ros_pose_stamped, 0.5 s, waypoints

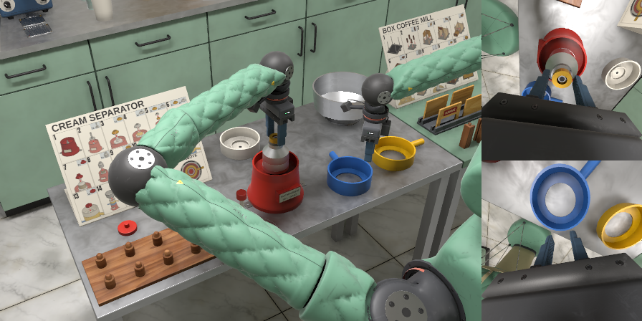R 599 -150 132, 0 0 -100, 66 -75 0, 32. L 712 97 213, 0 0 -100, 100 2 0, 46. Base. Camera -319 736 1046, 71 -36 -60, -48 -88 -3
right_pose: {position: {x: 0.5993, y: -0.1504, z: 0.1316}, orientation: {x: -0.936, y: -0.351, z: 0.000, w: 0.002}}
right_gripper: {position: 0.0317}
left_pose: {position: {x: 0.7122, y: 0.0972, z: 0.2132}, orientation: {x: -0.700, y: -0.714, z: 0.001, w: 0.001}}
left_gripper: {position: 0.0455}
base: {forward: 0.0000, left: 0.0000, turn_left: 0.000}

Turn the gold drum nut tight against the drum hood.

right_pose: {position: {x: 0.5991, y: -0.1502, z: 0.1318}, orientation: {x: -0.936, y: -0.351, z: 0.000, w: 0.001}}
left_pose: {position: {x: 0.7122, y: 0.0965, z: 0.2134}, orientation: {x: -0.700, y: -0.715, z: -0.001, w: 0.001}}
left_gripper: {position: 0.0252}
